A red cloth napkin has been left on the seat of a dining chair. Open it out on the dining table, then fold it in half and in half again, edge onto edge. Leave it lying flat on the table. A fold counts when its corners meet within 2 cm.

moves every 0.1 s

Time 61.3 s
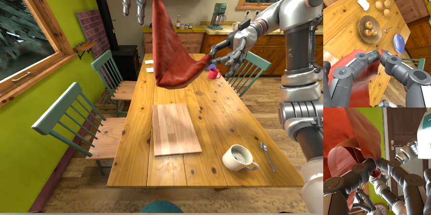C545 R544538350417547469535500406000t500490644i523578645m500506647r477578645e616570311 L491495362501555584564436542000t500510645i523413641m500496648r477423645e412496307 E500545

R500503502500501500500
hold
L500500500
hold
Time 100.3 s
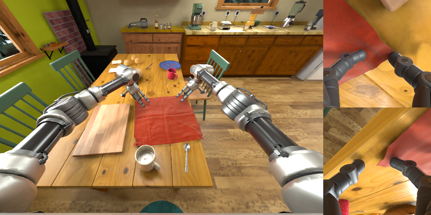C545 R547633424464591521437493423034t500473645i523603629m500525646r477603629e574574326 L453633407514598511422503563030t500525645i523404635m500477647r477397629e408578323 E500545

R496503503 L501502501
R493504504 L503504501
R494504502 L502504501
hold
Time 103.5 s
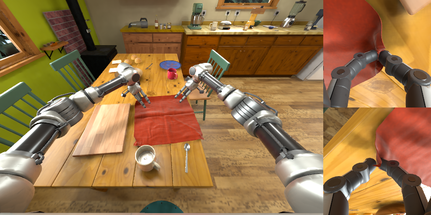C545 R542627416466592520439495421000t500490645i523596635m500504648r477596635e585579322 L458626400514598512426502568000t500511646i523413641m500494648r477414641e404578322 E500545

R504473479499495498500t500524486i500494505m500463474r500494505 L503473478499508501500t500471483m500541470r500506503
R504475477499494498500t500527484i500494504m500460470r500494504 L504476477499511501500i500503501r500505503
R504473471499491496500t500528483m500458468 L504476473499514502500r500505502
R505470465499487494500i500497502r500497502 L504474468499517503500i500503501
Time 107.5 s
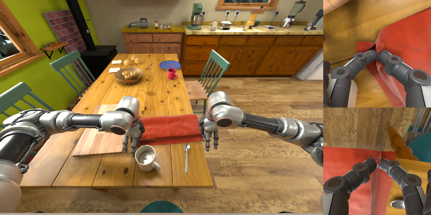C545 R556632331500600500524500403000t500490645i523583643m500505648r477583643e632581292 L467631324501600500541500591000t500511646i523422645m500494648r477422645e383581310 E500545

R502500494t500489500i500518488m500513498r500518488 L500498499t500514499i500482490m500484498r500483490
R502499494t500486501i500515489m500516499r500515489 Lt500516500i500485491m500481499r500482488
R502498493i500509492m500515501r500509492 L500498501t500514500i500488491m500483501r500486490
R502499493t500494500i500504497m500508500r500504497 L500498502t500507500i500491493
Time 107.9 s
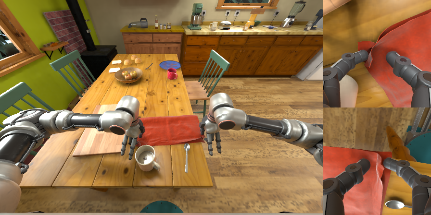C545 R557632328500600500524500403021t500480645i523598633m500519646r477598633e634581290 L467631324500600500541500591028t500524645i523403634m500478646r477401632e382581310 E500545

R503499492i500504496m500502500r500504496 L500497501m500497500
R504499491 L500496502
R505496491 L501494503
R505493493 L501492504
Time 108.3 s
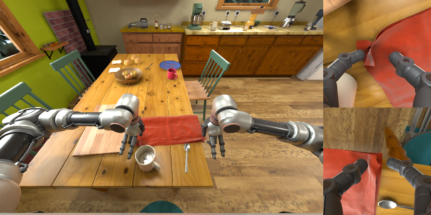C545 R559631325500600500524500403026t500477645i523602630m500521646r477602630e636580287 L467629325500600500541500591034t500526645i523397629m500475646r477397629e383580311 E500545

R504487496500502500500 L499489505
R504481500500504500500 L497485504
R504480505500506500500 L495485503
R504484507499508500500 L494488501
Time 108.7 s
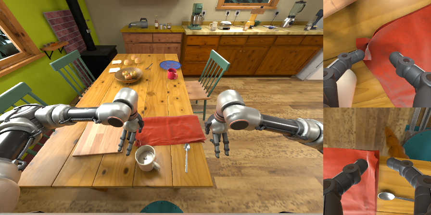C545 R561624325500600500519500402026t500477645i523602629m500521646r477602629e637576287 L466623326501600500541500591034t500526645i523397629m500475646r477397629e382576311 E500545

R502491506499506500500 L495493500
L498497500
hold
hold
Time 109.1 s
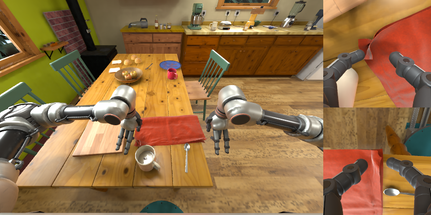C545 R561622326500600499513499401026t500477645i523602629m500521646r477602629e637575288 L465621326501600500541500591034t500526645i523397629m500475646r477397629e381575311 E500545

L507506496498505502500
R500500500 L513512491495510504500
L512517492494512505500
L507518496494512504500
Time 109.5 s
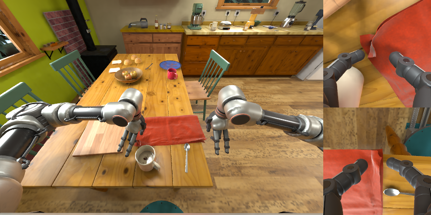C545 R561622326500600499514499401026t500477645i523602629m500521646r477602629e637575288 L469626324495600494552508585034t500526645i523397629m500475646r477397629e387577314 E500545

L503516497493512504500e511498507
L499512495494511504500e508487508
L495506493497507502500e501489503
L492501491
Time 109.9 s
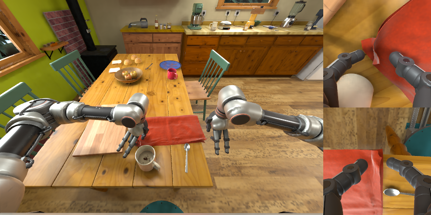C545 R561622326500600499514499401026t500477645i523602629m500521646r477602629e637575288 L468631321489599487563517575034t500526645i523397629m500475646r477397629e390574316 E500545

L490499489
L490498489
L491498489
L492499490
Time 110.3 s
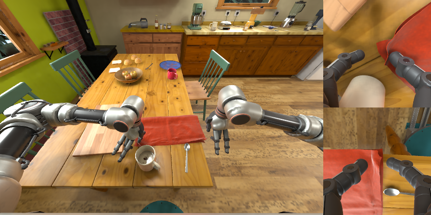C545 R561622326500600499514499401026t500477645i523602629m500521646r477602629e637575288 L464630317489599488564517575034t500526645i523397629m500475646r477397629e385574314 E500545

L491502490
L491505491
L493505493
L495503495
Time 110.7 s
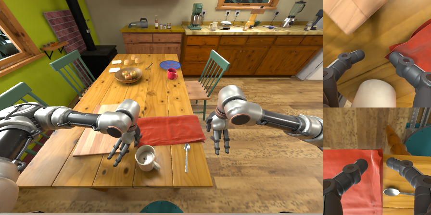C545 R561622326500600499514499401026t500477645i523602629m500521646r477602629e637575288 L461632313489599488564517575034t500526645i523397629m500475646r477397629e382575311 E500545

hold
L499499500
L500492502
L500485505
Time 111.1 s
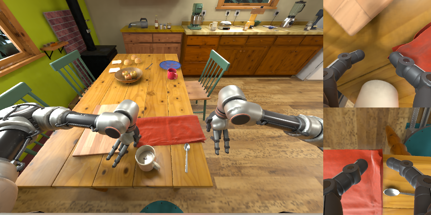C545 R561622326500600499514499401026t500477645i523602629m500521646r477602629e637575288 L460630313489599487563517575034t500527645i523397629m500475646r477397629e381574311 E500545

L501479511
L501477516
L501480519
L500485518
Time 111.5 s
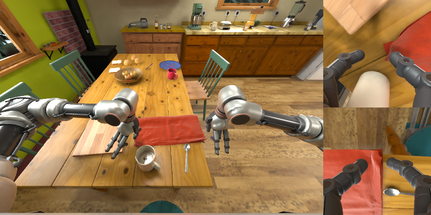C545 R561622326500600499514499401026t500477645i523602629m500521646r477602629e637575288 L460621319489599487563517575034t500527645i523397629m500475646r477397629e382568313 E500545

L500492511
hold
hold
L500500500
Rt500497500m500503500 L500500501500499501500t500503500m500497500
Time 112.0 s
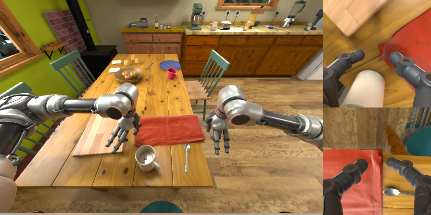C545 R561622326500600499514499401026t500477645i523602629m500521646r477602629e637575288 L460619322489599487564517575034t500527645i523397629m500475646r477397629e382567314 E500545

R501500500499503502500t500493500m500507500 L502497508499494501500e504490504
R502500500498506504500 L504493517498488501500e505481506
R504499500496509506500 L506488527497480501500e507480507
R505499500494512508500 L508485534497474501500
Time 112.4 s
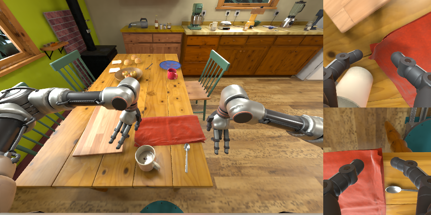C545 R562622326494600496505497400038t500472645i523602629m500527646r477602629e639575285 L462616328490598482548520585039t500529645i523397629m500472646r477397629e385561316 E500545

R505500500493515509500 L511486537497472502500
R505499501492517511500 L512489537498471502500
R506499501492517512500 L511493527502472504500
R506499500492517511500 L507496516506472507500
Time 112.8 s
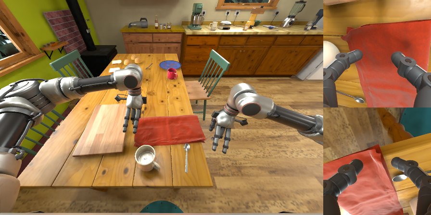C545 R564621326477597488483484403039t500471645i523602629m500528646r477602629e644573278 L467611343495597477508523597040t500529645i523397629m500472646r477397629e392557320 E500545

R506500499492517511500 L505498511508472509500
R506500499492517511500 L506499510508473509500
R506501500492518512500 L507499511508473508500
R506502499492518512500 L507500511508472508500e512491506
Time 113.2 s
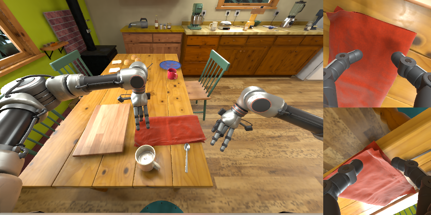C545 R566621326460591486464470412039t500471645i523602629m500528646r477602629e648571270 L469611347491598484470512594040t500529645i523397629m500472646r477397629e396555322 E500545

R506502499492517511500 L506500511507472508500
R505503499492517511500 L507499512507473508500
R504505499492517511500 L507500512507473508500
R504505499492517512500 L508501512507472509500
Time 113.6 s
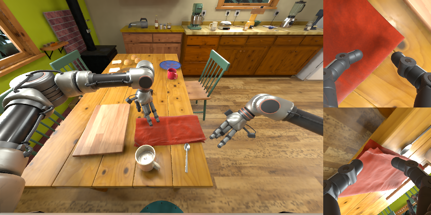C545 R567622325440579489448450431039t500471645i523602629m500528646r477602629e652569261 L472611353483598490429495570040t500529645i523397629m500472646r477397629e403552325 E500545

R504506499492518512500 L508501512507472509500e522485506
R505508498492518511500 L508500512508473508500e522478505
R504509497492517511500 L508499512508473508500e523487505
R503509498492517511500 L508500513507472508500e525493505
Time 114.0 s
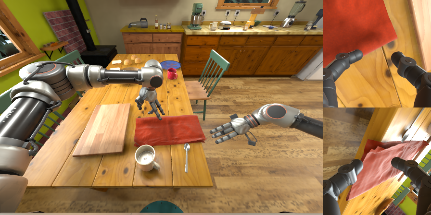C545 R569625325427568497442435450039t500471645i523602629m500528646r477602629e654566254 L475611358475596492410480539040t500529645i523397629m500472646r477397629e413546327 E500545

R502511498492517511500 L507501513507472508500e523498504
R502511498493517511500 L507501513507473508500e525492503
R502511497493517511500 L508501512507474508500e528487502
R502510497493516510500 L508500511507475508500e527490501
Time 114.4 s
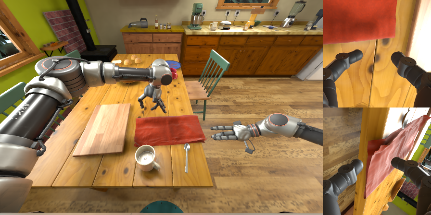C545 R569629324417555510444421474039t500471645i523602629m500528646r477602629e655563248 L478611364467594489406466496040t500529645i523397629m500472646r477397629e425543328 E500545

R502509498494513509500 L506500509506480506500e520497501
R501507499495510507500 L503500507504487504500e514500501
R500504499497507504500 L502500504502492502500
R500502499498504502500 L501500502501495501500
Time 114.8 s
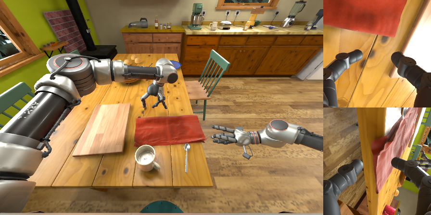C545 R570632324414546522451413491039t500471645i523602629m500528646r477602629e655562246 L480611367463592486414460469040t500529645i523397629m500472646r477397629e432542329 E500545

R500501500499502501500 L501500500501498501500
R500500500
L500500500
hold
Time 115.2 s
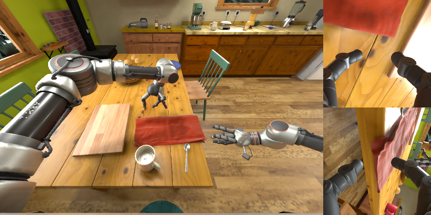C545 R570633324414545524452413493039t500471645i523602629m500528646r477602629e656562246 L481611367462591486415460466040t500529645i523397629m500472646r477397629e432542329 E500545

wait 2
R499500500
R497500501 B500499498
R494500502500499500500 B500498495
R491500504500498500500 B500496493
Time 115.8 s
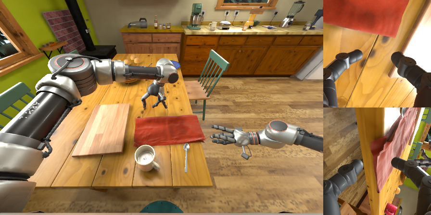C545 R569633324414545523452413493039t500471645i523602629m500528646r477602629e656563246 L481611367462592486415460466040t500529645i523397629m500472646r477397629e433542329 E500545

R488500505500498500500 B500495491
R486501506500498500500 B500494488
R483501506500497500500 B500493486
R480500506500497501500 B501492484
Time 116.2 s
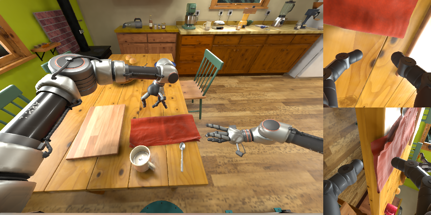C545 R562633326413545519452413491039t500471645i523602629m500528646r477602629e654568251 L481611367462591486415460466040t500529645i523397629m500472646r477397629e432542329 E500545

R478500507500497500500e495511516 B501491483
R476500508500496500500e494511518 B500491481
R474499507501496500500e492514519 B500490480
R473500506501496500500e491515519 B501489479
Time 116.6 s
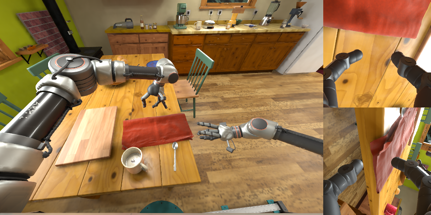C545 R552633330412545515453412488039t500471645i523602629m500528646r477602629e651574258 L481611367462591486415460466040t500529645i523397629m500472646r477397629e433542329 E500545

R472500506500496500500e490514521 B502488478
R471500507500496500500e489513522 B501488477
R470500506500495500500 B501488477
R469499504500495500500 B502488477
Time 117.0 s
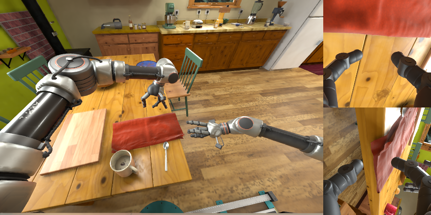C545 R539633332411545508454412485039t500471645i523602629m500528646r477602629e647580268 L481611367462591486415459466040t500529645i523397629m500472646r477397629e432542329 E500545

R469500504500496500500 B502488477
R470501504500496500500 B502489477
R471500503500496500500 B503489477
R472500501500496500500e485508520 B503489478
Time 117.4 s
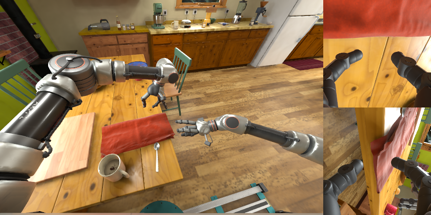C545 R525633334411545502455412482039t500471645i523602629m500528646r477602629e640586277 L481611367462591486415459466040t500529645i523397629m500472646r477397629e432542329 E500545

R474500501500496500500e486506519 B502490480
R476500501500496500500e486507517 B502491481
R477500500501497500500e487507515 B503491482
R479500499500497500500e488505513 B503492484
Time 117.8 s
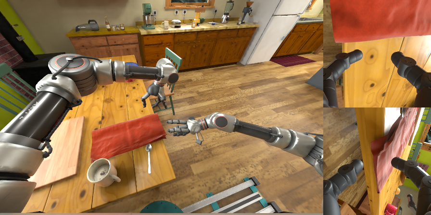C545 R515633334411545497456413479039t500471645i523602629m500528646r477602629e634588285 L481611367462591486415460466040t500529645i523397629m500472646r477397629e433542329 E500545

R483500499500497500500 B502493486
R485500499500498500500 B501494488
R487500499500498500500 B501495490
R490499499 B502497493
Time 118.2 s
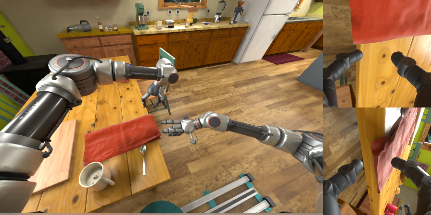C545 R508633334411545493457412478039t500471645i523602629m500528646r477602629e629591290 L481611367462591486415460466040t500529645i523397629m500472646r477397629e432542329 E500545

R494500500500499500500 B501498495
R496500500 L499501501
hold
hold
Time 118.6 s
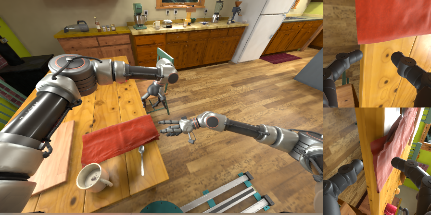C545 R506633333411545493457412477039t500471645i523602629m500528646r477602629e628591291 L481611368462591486415460466040t500529645i523397629m500472646r477397629e432542329 E500545

hold
hold
hold
R499502500499499503500 L501506500499500503500
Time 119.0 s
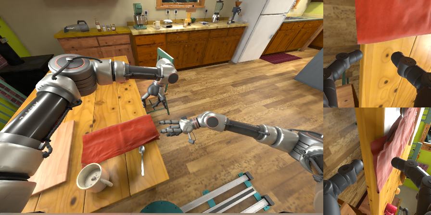C545 R506633333411545493457412477039t500471645i523602629m500528646r477602629e628591291 L481611367462591486415460466040t500529645i523397629m500472646r477397629e432542329 E500545

R498504502497498506500 L502513501498500507500e522503500
R497506504496496509500 L503520503496500511500e535505498
R497507504495495512500 L504523504495500513500e541517497
R496508503494495514500 L505525503495501514500e544527495
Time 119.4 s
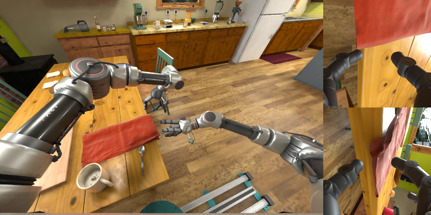C545 R505635334407532486471406480039t500471645i523602629m500528646r477602629e624598290 L481619368449584481422446468040t500529645i523397629m500472646r477397629e446547328 E500545

R495508503494495514500e489517497 L504525503496501514500e544531492
R495506502495495513500e481522498 L503526502497501510500e534529492
R494504501496496511500 L501526500499501505500
R490504499497497506500 L498524499500500502500
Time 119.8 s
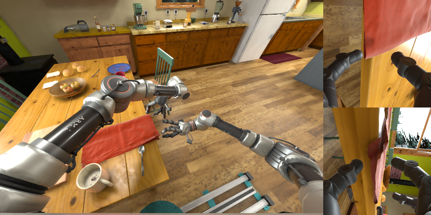C545 R502637335403512477491401486039t500471645i523602629m500528646r477602629e616609288 L482630369437574478431433472040t500529645i523397629m500472646r477397629e460559325 E500545

R487503498499499502500 L495521498
R485501497 L490513497
R485500496 L486505495
R485500496 L486500495
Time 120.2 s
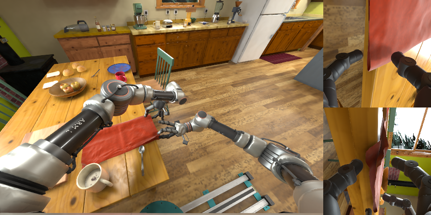C545 R496638334403510476493401487039t500471645i523602629m500528646r477602629e612611290 L478636367437574478431433472040t500529645i523397629m500472646r477397629e456562326 E500545

R487500496 L488500496
R493500498 L493500498
hold
R500500500
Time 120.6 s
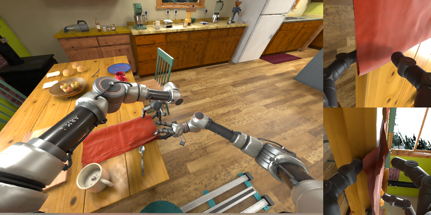C545 R493638333403510476493401487039t500471645i523602629m500528646r477602629e611612290 L475636366437574478431433472040t500529645i523397629m500472646r477397629e452560327 E500545

hold
Rt500503500m500497500 Lt500497500m500502500
Rt500505500m500495500 L500499500t500495500m500504500
L501499500m500504500
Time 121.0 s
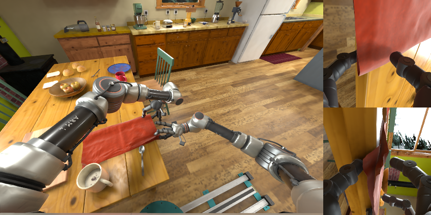C545 R493638333403510476492401487033t500473645i523602629m500525646r477602629e611612290 L475636366437574478431433472034t500527645i523397629m500474646r477397629e452560327 E500545

R500499500t500505500m500495500 L502499501t500495500m500504500
Rt500505500m500495500 L502499501t500495500m500504500
Rt500505500m500495500 L502498501t500495500m500504500
Rt500505500m500495500 Lt500495500m500504500
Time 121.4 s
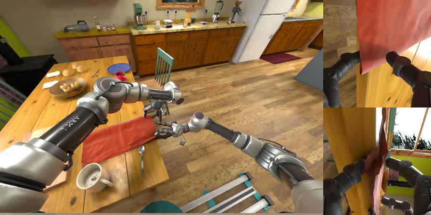C545 R493638333403510476492401487023t500479645i523602629m500519646r477602629e611612290 L476635367437574478431433472025t500521645i523397629m500479646r477397629e453560327 E500545

R500499500t500505500m500495500 L502499500t500495500m500504500
Rt500505500m500495500 L502499500t500495500m500504500
R500499500t500505500m500495500 L502499501t500495500m500504500
Rt500505500m500495500 L502499501t500495500m500504500
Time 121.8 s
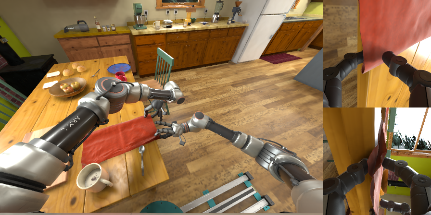C545 R493637333403510477492401487011t500484645i523602629m500513647r477602629e611612290 L477635367437574478431433472015t500516645i523397629m500483646r477397629e454560327 E500545

Rt500504500m500495500 L502499501t500495500m500504500
R500499500t500505500m500495500 L502499501t500495500m500504500
Rm500495500 L502499500t500495500m500504500
R499499500t500505500m500495500 L502498500t500495500m500504500
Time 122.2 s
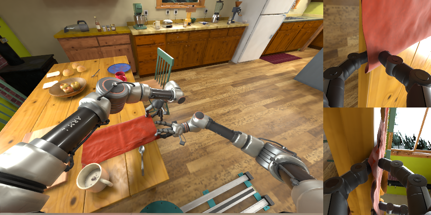C545 R493637333403510477492401487002t500488645i523602629m500508647r477602629e611612290 L477634367437574478431433472006t500511645i523397629m500487646r477397629e455560327 E500545

Rt500505500m500495500 Lt500495500m500504500
Rt500505500m500495500 Lt500495500m500504500
Rt500506499m500493499 Lt500495500m500504500
Rt500507499 Lt500495500m500505500
Rt500507497i500500501m500489495r500500501 Lt500495499m500506499
Rt500517492i500497503m500473485r500497503 Lt500498499m500505499
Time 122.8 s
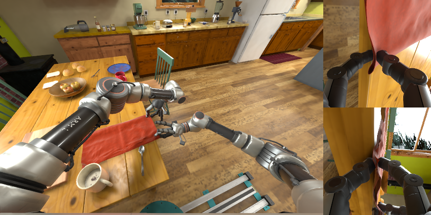C545 R493637333403511477492401487000t500490646i523603629m500507649r477603629e611612290 L478634367437574478431433472000t500507646i523397629m500490648r477397629e455560327 E500545

Rt500526485i500494505m500461473r500494505 Lt500487494i500502501m500518492r500502501
Rt500529482i500494505m500457468r500494505 Lt500478487i500505504m500532481r500505504
Ri500494505r500494505 Lt500471481i500506505m500541471r500506505
Ri500494505r500494505 L499500500i500506505r500506505
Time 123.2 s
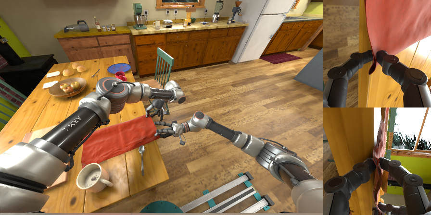C545 R493637333403511477492401487000t500491646i523597634m500507648r477597634e611612290 L478634367437574478431433472000t500507646i523401632m500490648r477401632e455560327 E500545

Ri500493505r500493505 Li500506505r500506505
Ri500493505r500493505 Lt500473484i500507505m500538475r500507505
Ri500494504r500494504 Lt500477487i500507505m500533480r500507505
Ri500494503r500494503 Lt500481490m500528485
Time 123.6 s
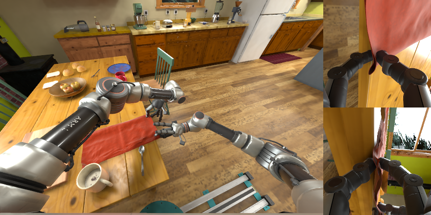C545 R493637333403511477492401487000t500491646i523589640m500507648r477589640e611612290 L478634367437574478431433472000t500506646i523409638m500490648r477409638e455560327 E500545

R498496499500500499500i500496502r500496502 L499497500500500499500t500485492m500522489
R498489499502500495500i500497502r500497502 L499490500501500497500t500489495i500500499m500516493r500500499e492487503
R497482499503500491500i500495502r500495502 L498484499502500495500t500491496i500497498m500512495r500497498e483478504
R495478498504500488500i500496502r500496502e511467520 L496480498502500493500i500496497m500513495r500496497
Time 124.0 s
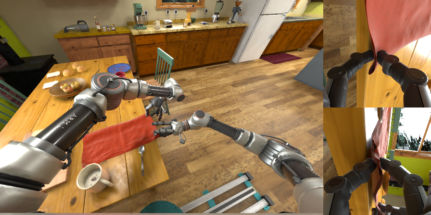C545 R492634333404516477487402485000t500491646i523585642m500507648r477585642e613607293 L478632367439576479429435471000t500507646i523412640m500490648r477412640e451555327 E500545

R493477498505500486500i500498501r500498501e510461523 L493479498502500491500t500490496m500514494
R490476497505501485500i500497501r500497501e505458525 L490478497503500491500t500489495m500516493
R488476496505501484500i500498501r500498501 L488479496503500491500t500488494m500517492
R487477495506501484500i500498501r500498501 L486479495503500490500t500487494m500518492
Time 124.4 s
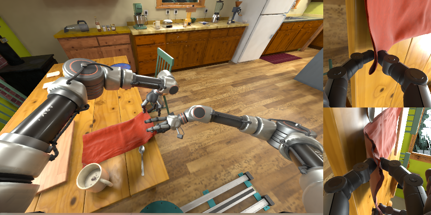C545 R488623331411541480464410478000t500491646i523579645m500507648r477579645e616588304 L474621366450585483421448469000t500507646i523408637m500490648r477408637e436545329 E500545

R485478494506501484500i500498500r500498501 L485480494503499490500t500486494m500519491
R483479493505501484500 L483482494503499491500t500485493i500501501m500521490r500501501
R481481493505501484500i500499500m500458469r500499500 L482484493503500491500m500522489
R480483493505500484500 L481485493503500491500t500484492i500502501m500523488r500502501
